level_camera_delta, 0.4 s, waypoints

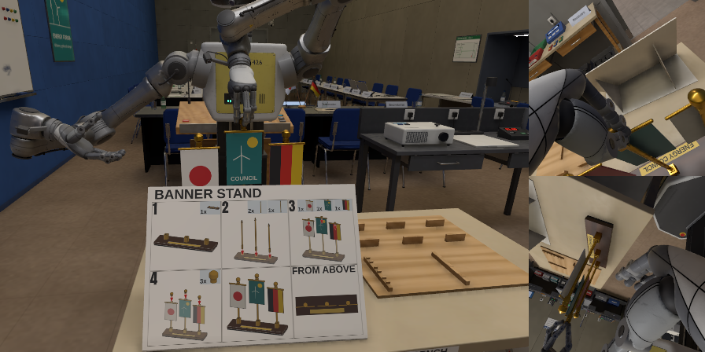R -440 216 1012, 94 -33 -8, 34 93 16, 104, tips 9 -10 133, 25 112 135, 7 113 135, -11 113 131. L -67 159 999, 0 100 0, -28 0 96, 1, tips 18 -44 132, 24 -52 135, 5 -71 136, -12 -50 130. Base. Camera 509, 1 31 95, 100 -2 0

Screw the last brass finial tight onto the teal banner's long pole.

R500500500 L501498508501569501499t503471485i495518490m501518493r500496502 B500500500
